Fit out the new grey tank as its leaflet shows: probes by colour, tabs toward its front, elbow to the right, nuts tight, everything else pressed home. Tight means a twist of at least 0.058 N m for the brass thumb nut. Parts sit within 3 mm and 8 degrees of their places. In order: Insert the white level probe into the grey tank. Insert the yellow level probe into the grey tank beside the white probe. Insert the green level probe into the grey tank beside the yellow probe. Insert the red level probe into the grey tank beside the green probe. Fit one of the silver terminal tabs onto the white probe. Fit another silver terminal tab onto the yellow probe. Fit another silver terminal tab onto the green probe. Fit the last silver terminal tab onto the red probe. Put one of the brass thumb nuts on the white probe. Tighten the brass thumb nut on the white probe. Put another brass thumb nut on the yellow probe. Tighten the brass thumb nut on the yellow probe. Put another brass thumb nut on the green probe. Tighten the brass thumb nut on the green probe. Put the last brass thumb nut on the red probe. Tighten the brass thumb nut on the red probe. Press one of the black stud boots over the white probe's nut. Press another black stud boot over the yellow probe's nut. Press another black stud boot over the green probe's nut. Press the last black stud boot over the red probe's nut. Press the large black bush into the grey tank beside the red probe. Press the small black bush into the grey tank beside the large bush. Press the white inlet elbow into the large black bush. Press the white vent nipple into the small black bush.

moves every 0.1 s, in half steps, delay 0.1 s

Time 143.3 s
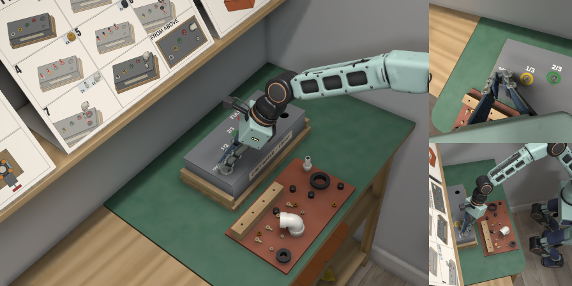C545 R482735466447585506513501599011e592646424

R500504500499578498500
R500504500499582498500
R500504500499584498500
R500504500498588501500
R500502500500588500500
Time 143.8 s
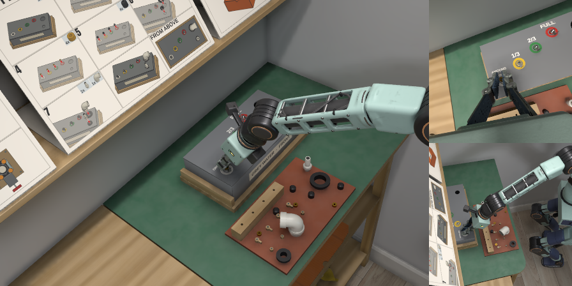C545 R482736466467585540577500563011e578643399

R500502500500582500500
R500502500501566502500
R502502499501546502500
R500502500500520500510
R500502500500494500506
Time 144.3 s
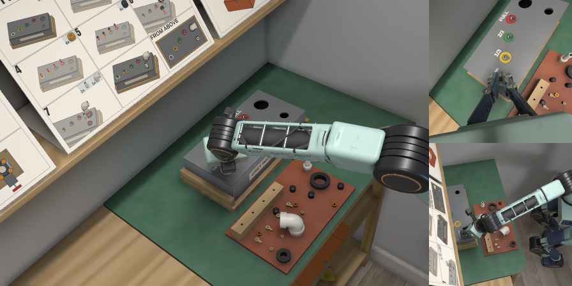C545 R482736465496585552600500508011e561655387

R500502500500466500500
R500500500500442500500
R501498502498426501500
R500500500498416501500
R500500500499412503500
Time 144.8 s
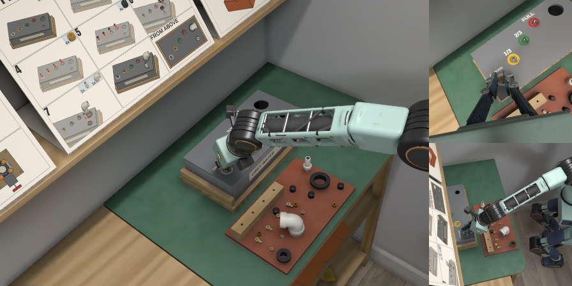C545 R482736466473585544585500552017e570647392

R500498500499416503500
R500498500498418501500
R500500500500420500500
R499498503498422501500
R498496501496436502500
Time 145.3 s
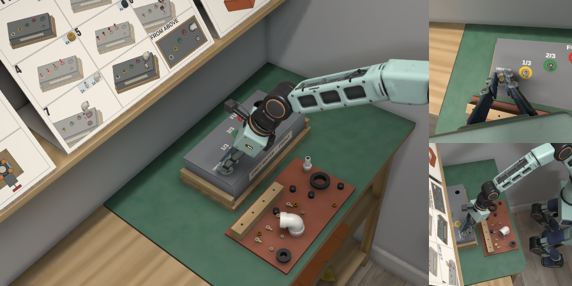C545 R482736465449585513524499597017e588643415

R499498503496456502500
R499500498498474501500
hold
R500500500
hold
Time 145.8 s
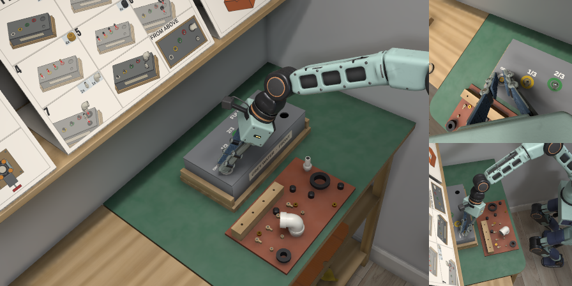C545 R482735465447585497494501600017e592648428

hold
hold
R500500500500512500483
R500502500500526500500
R499502498500548500500
R500502500500568500500
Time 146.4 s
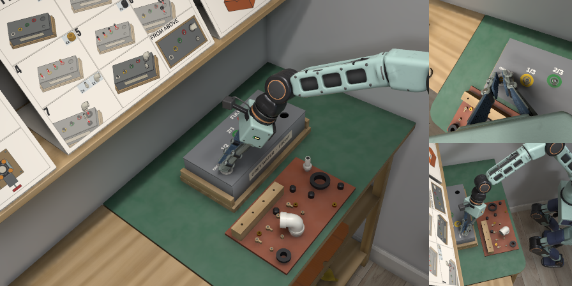C545 R482736466447585501504501600012e592646425

R500502500500576500500
R500502500499578498500
R500502500499582498500
R500502500499586498500
R501500502500588500500
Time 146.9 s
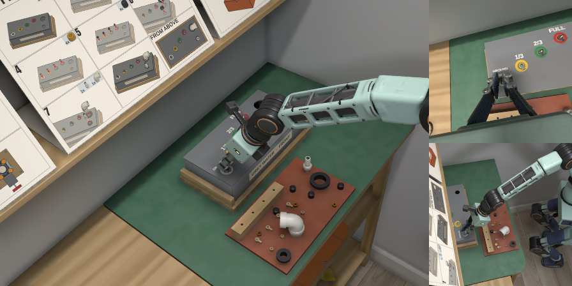C545 R482736466461585535567500574011e579642401

R501500502500586500500
R502500499502574499500
R502500499503556501500
R502500499501530502510
R500500500500502500506
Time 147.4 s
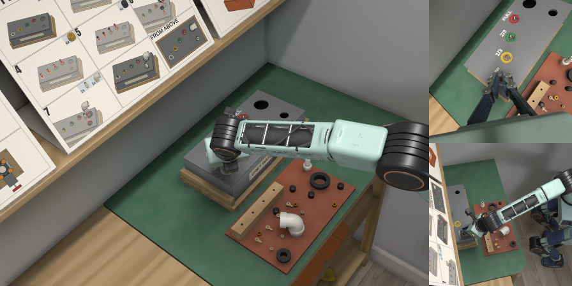C545 R482736465494585552599500511011e561655387

R500500500500478500500
R500500500500450500500
R500500500498430501500
R500500500498418501500
R499500498498412501500
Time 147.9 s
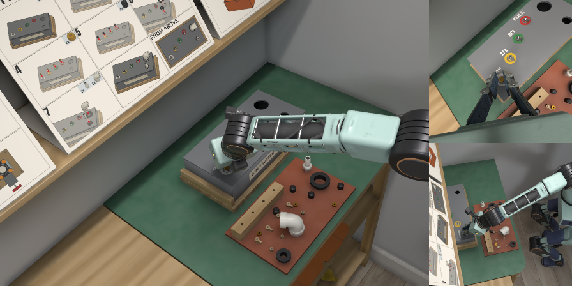C545 R482736466480585548592500539017e569648390

R500500500498412501500
R500498500499416503500
R500498500498420501500
R500498500498422501500
R498498501499428503500
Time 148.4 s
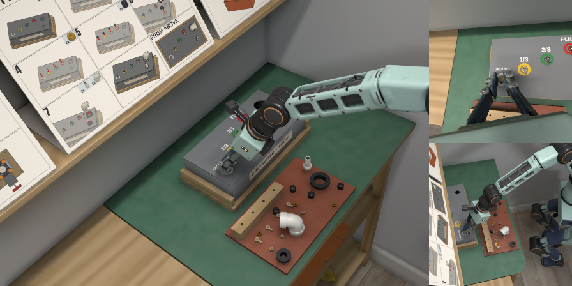C545 R482736465452585519537500593017e587642413

R498498501499446503500
R498498501498470501483
R497500499498498501500
R500502500498526501500
R500502500500552500500
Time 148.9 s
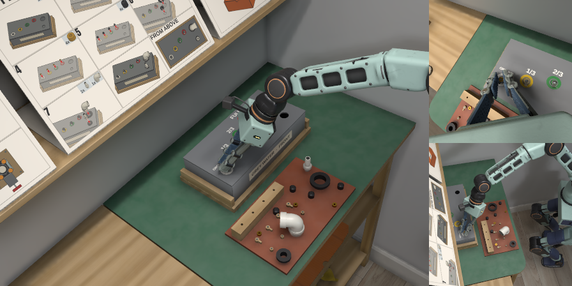C545 R482736466447585499500500600012e592647426

R500502500499570498500
R502502499499576498500
R502502499497576499500
R502502499498582501500
R502502499500586500500
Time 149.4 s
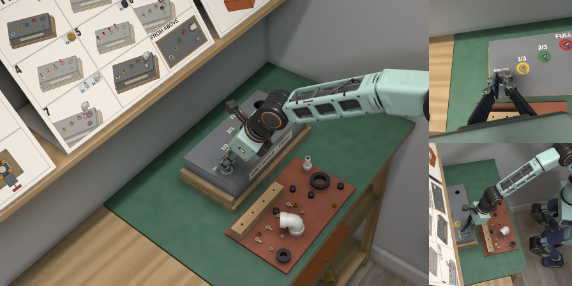C545 R482736466457585530557500582010e583642405

R500502500499588498500
R500502500500584500500
R500500500500572500500
R502500499501552502500
R500500500501528502510
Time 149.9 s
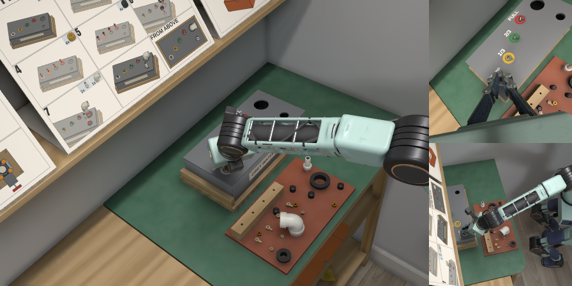C545 R482736466491585551598499519010e563653388

R499500498500500500507
R500502500500474500500
R503500501500450500500
R502500499500430500500
R500500500498416501500
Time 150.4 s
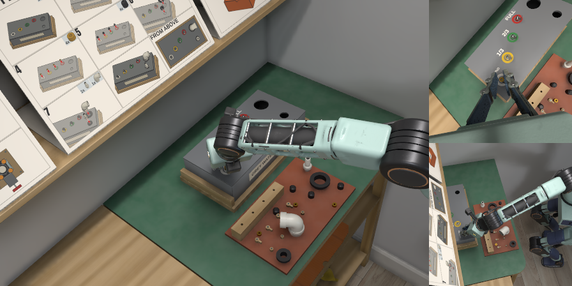C545 R482737466487585551597499526017e565651388

R500500500498412501500
R500498500498414501500
R499498498498416501500
R498500501498418501500
R498498501498422501500
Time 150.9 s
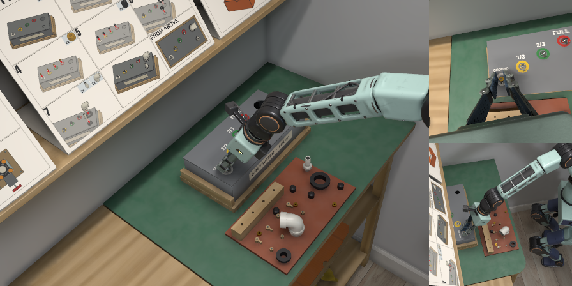C545 R482736465455585526549500587017e584642408

R498498501499430503500
R499498503497448503500
R500500500496474502483
R499500498498502501500
R499502498500528500500
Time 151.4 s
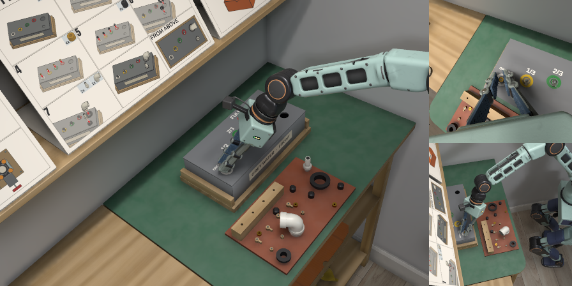C545 R482736466447585499498500600014e592647427

R500502500499554498500
R500502500499570498500
R502502499500576500500
R502502499498578501500
R502502499497582499500
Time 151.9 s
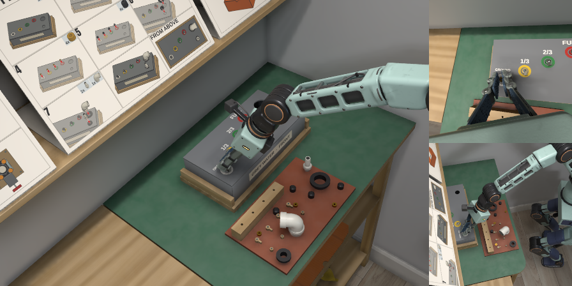C545 R482736466453585524546500589010e585642409

R500502500499588498500
R502502499500588500500
R502502499500584500500
R502500499500572500500
R500500500500550500500
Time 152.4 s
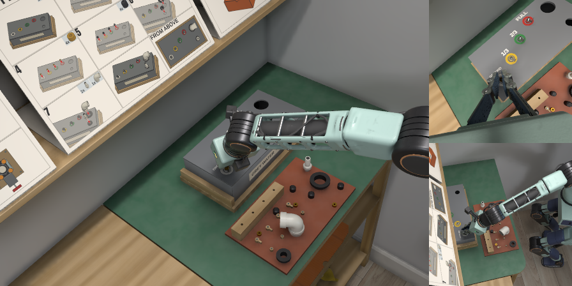C545 R482736466485585550596500530010e566650389

R500500500501526502510
R500500500501498502507
R500500500500472500500
R503500501500446500500
R500500500500426500500
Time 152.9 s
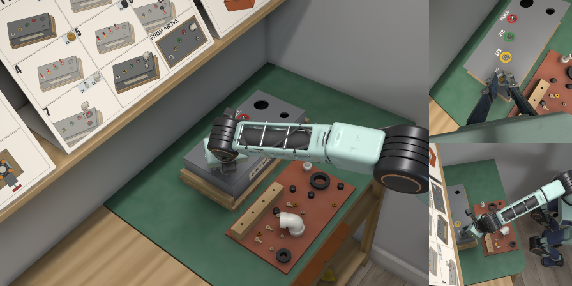C545 R482736465492585552599500515017e562654387

R500500500498416501500
R499502498498414501500
R500500500498414501500
R500498500498416501500
R500498500498418501500
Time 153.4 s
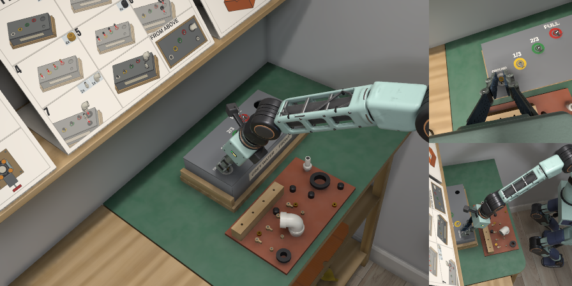C545 R482737465459585532562500579017e581642403

R500498500498422501500
R498498501499432503500
R499498503497450503500
R500498500496472502500
R500500500498488501500
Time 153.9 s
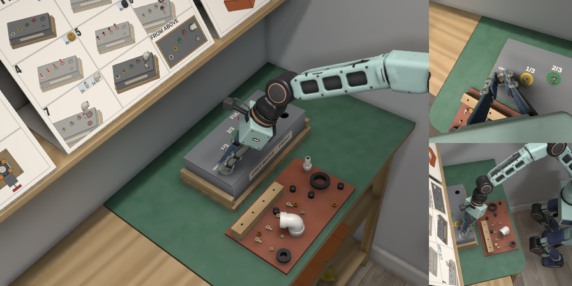C545 R482736466447585501502500600017e592647426

hold
hold
hold
R500500500500512500483
R498500501500528500500
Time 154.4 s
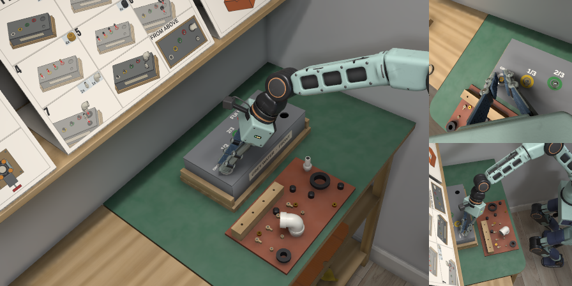C545 R482736466447584498497501600017e592648428

R499502498501548497500
R500502500501566497500
R500502500500576500500
R500502500498576501500
R500502500497580499500
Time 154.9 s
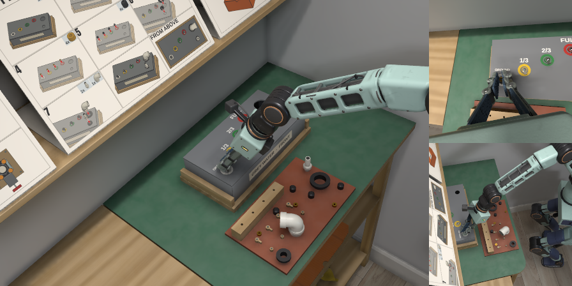C545 R482736466454585526550500587010e586642410

R501502502499584498500
R500502500502588499500
R500500500502586499500
R500500500500578500500
R502500499501556502500
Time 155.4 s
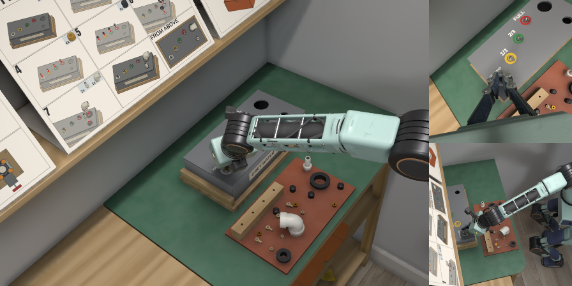C545 R482736466487585550597499526010e567650389

R502500499501532502510
R500500500501506502507
R500500500500480500500
R500500500500452500500
R501500502498432501500
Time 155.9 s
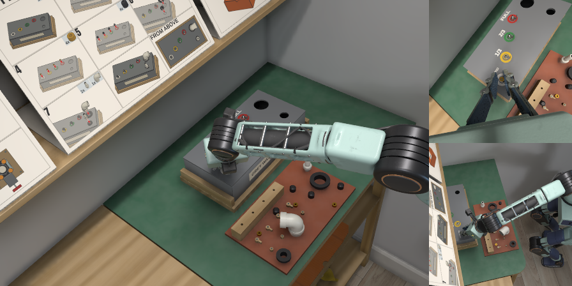C545 R482737465492585552599499517017e561655387

R502500499498420501500
R500500500498412501500
R499500498500412500500
R500498500500418500500
R499498498498420501500
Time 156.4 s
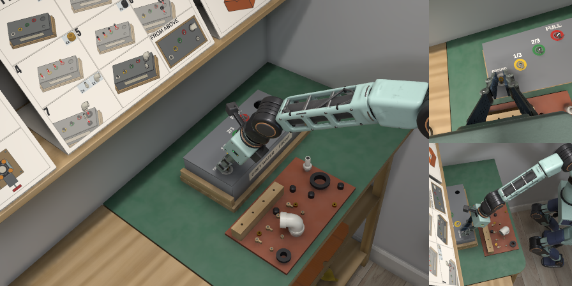C545 R482737465458585531559499581017e580642401

R501498502496422502500
R498498501496428502500
R498500501499444503500
R498500501499468503483
R499500498498496501500
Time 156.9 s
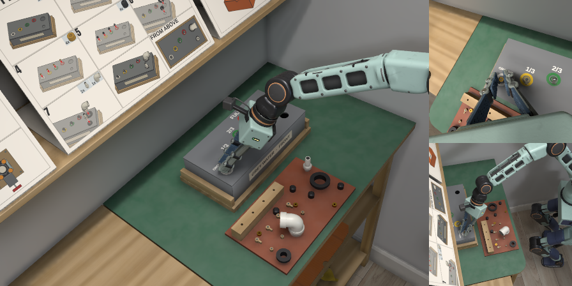C545 R482736466447585501501500600017e592646424

R500500500497522499500
R502504499499550498500
R502504499499568498500
R502504499500574500500
R503504501500576500500
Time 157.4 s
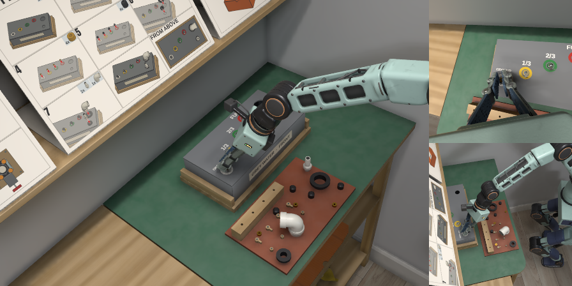C545 R482736466451585520538500592010e588643415

R503504501497582499500
R503504501497588499500
R502504499499592498500
R502502499502588499500
R502502499502576499500
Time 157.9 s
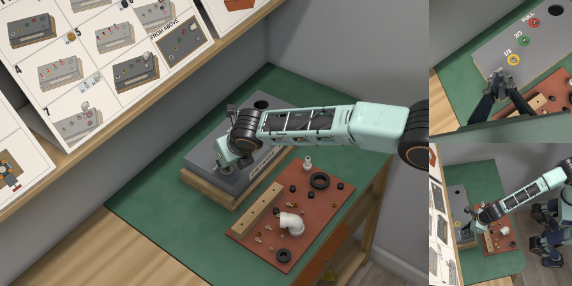C545 R482736466480585548593500538010e570647392

R502502499500554500500
R502502499500528500510
R500502500500502500507
R500502500500474500500
R501500502501448502500
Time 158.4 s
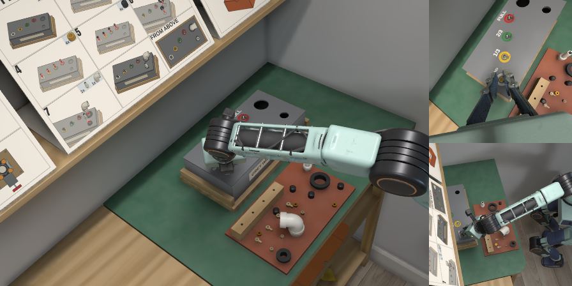C545 R482737465495585552599499510017e559657387

R502500499499430503500
R499500498498416501500
R500500500498408501500
R500498500500410500500
R500496500500418500500
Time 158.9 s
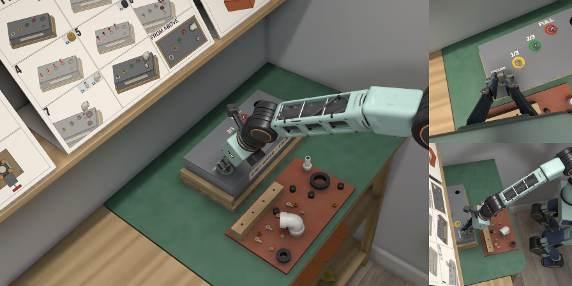C545 R482737466462585536568500573017e577643398

R497498499498420501500
R498498501496422502500
R499498503496432502500
R498498501498452501500
R500500500498476501483
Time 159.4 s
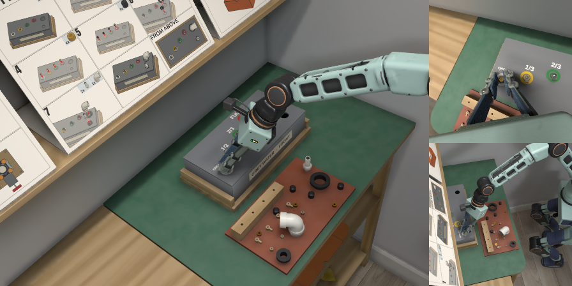C545 R482736466447585503506500600017e591645422

R499500498498504501500
R500502500498530501500
R500502500500556500500
R500502500500572500500
R500502500499576498500
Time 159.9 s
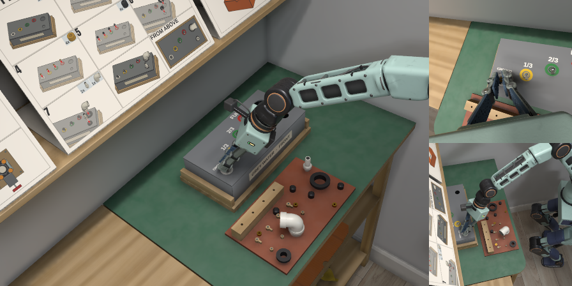C545 R482736465449585515530500596010e589644418

R501504502499576498500
R503504501499582498500
R503502501500590500500
R503502501500592500500
R501502502500584500500
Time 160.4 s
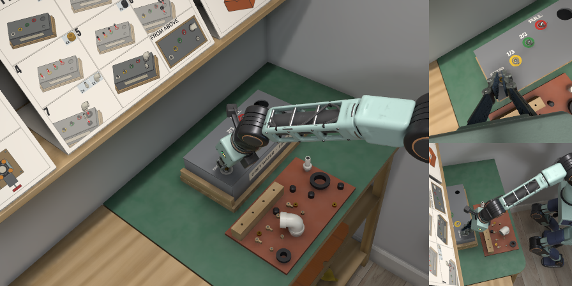C545 R482736466475585546588500548010e573645394

R500502500500570500500
R502500499502548499500
R502500499503520501510
R502500499501494502507
R500500500500466500500
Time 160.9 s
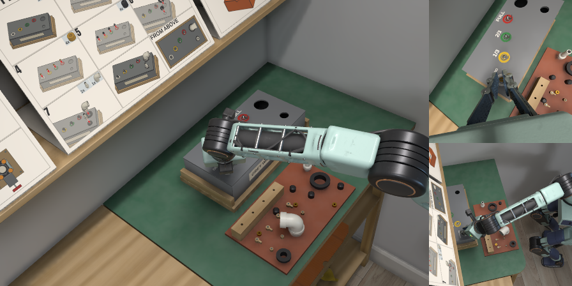C545 R482737465497585553600500506018e559657387

R501500502500442500500
R500502500498424501500
R500500500498412501500
R500500500498408501500
R500498500498412501500
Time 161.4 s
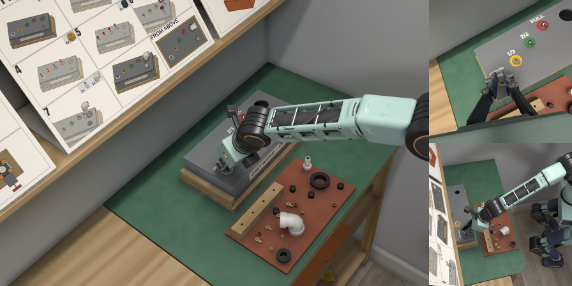C545 R482737466467585540577500564017e574645394

R500498500500416500500
R497498499498420501500
R497498499498422501500
R499498503497438503500
R500498500497458503500e514522550
